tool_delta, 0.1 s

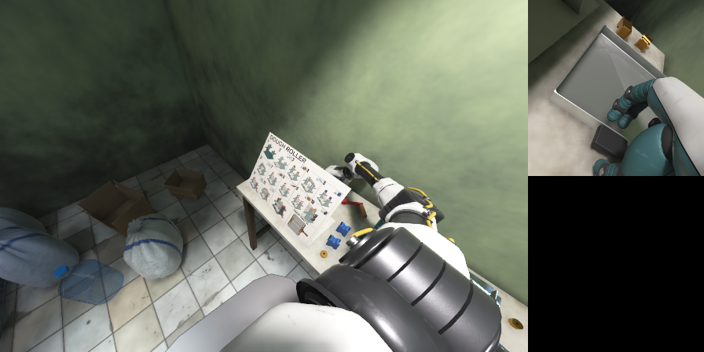R 321 696 589, -5 100 5, -65 -8 75, 44, tips 15 18 124, 24 76 125, 6 76 125, -10 40 66, -22 39 59. Base. Head -34 47. Camera 720, 0 73 68, 100 0 0

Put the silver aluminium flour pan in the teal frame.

R501500498500500500501t500500500i500500500m500500500r500500499l500500500 B500500500 E501500
